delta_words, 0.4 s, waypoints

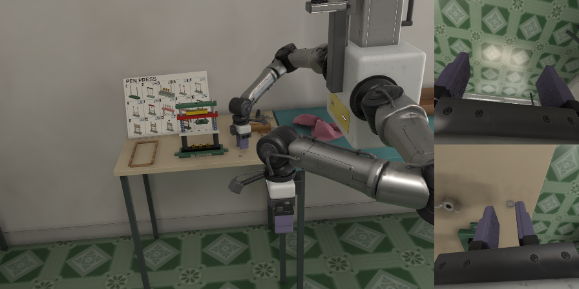R 46 814 1612, 1 100 0, 29 0 -96, 26. L 98 579 783, 0 100 0, -2 0 100, 94. Base. Camera 1628, -4 45 89, 100 8 0

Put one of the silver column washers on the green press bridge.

R left 7 down 20 near 5 tipaway 0 L right 0 B500500500
